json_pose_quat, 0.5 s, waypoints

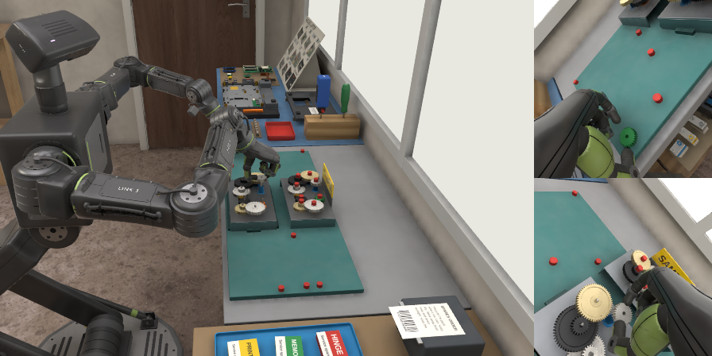R 513 31 78, -1 0 -100, 94 34 -1, 12, tips 18 28 107, 18 65 108, 6 45 63, -10 43 56, -22 41 51. L 435 313 23, 0 -1 -100, -94 34 0, 24, tips 16 -20 106, 17 -73 108, 6 -44 74, -10 -40 66, -21 -39 59. Base. Camera 402 -1081 715, 10 87 -49, 99 -10 2
{"right": {"position": [0.513, 0.031, 0.078], "rotation": [0.003, -0.576, -0.817, 0.002], "gripper": 0.012, "thumb": [0.018, 0.028, 0.107], "index": [0.018, 0.065, 0.108], "middle": [0.006, 0.045, 0.063], "ring": [-0.010, 0.043, 0.056], "little": [-0.022, 0.041, 0.051]}, "left": {"position": [0.435, 0.313, 0.023], "rotation": [0.004, 0.573, -0.819, 0.004], "gripper": 0.024, "thumb": [0.016, -0.020, 0.106], "index": [0.017, -0.073, 0.108], "middle": [0.006, -0.044, 0.074], "ring": [-0.010, -0.040, 0.066], "little": [-0.021, -0.039, 0.059]}, "base": [0.000, 0.000, 0.000]}

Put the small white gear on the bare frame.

{"right": {"position": [0.512, 0.031, 0.077], "rotation": [0.003, -0.576, -0.817, 0.000], "gripper": 0.000, "thumb": [0.018, 0.030, 0.104], "index": [0.019, 0.059, 0.106], "little": [-0.021, 0.041, 0.051]}, "left": {"position": [0.436, 0.314, 0.022], "rotation": [0.004, 0.573, -0.820, 0.003], "gripper": 0.017, "thumb": [0.016, -0.023, 0.105], "index": [0.017, -0.070, 0.107], "ring": [-0.010, -0.040, 0.065]}}
